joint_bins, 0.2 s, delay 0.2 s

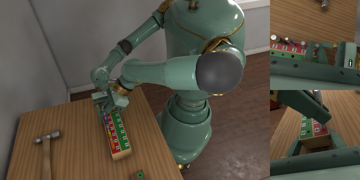R joints 70 1 -65 69 -96 53 -67, 534 202 33, -4 92 -39, 100 4 0, 70. L joints -39 139 44 125 -139 64 -100, 558 209 90, 63 2 -77, 4 -100 1, 9. Torso joints 234. Camera 540 654 620, -17 -69 -70, -96 28 -4

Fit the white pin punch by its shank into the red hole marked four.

128 127 128 127 128 128 127 231 128 129 128 128 128 129 128 56 128
